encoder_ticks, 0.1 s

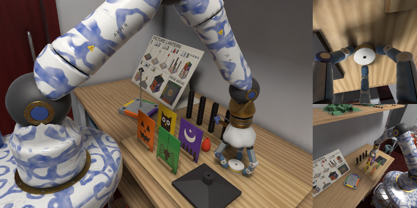R joints 9 43 -9 102 7 29 12, 543 -153 31, 11 -8 -99, 82 -55 14, 53, tips 0 -34 146, 30 18 146, -30 17 147. Torso joints 515. Base. Camera 36 -435 496, 50 73 -46, 84 -54 5
2155,2533,1945,3205,2133,2374,2184,53,0,-34,146,30,18,146,-30,17,147,515,0,0,2048

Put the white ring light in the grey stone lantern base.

2156,2536,1945,3206,2134,2370,2184,45,0,-29,146,26,16,146,-26,14,147,515,0,0,2048
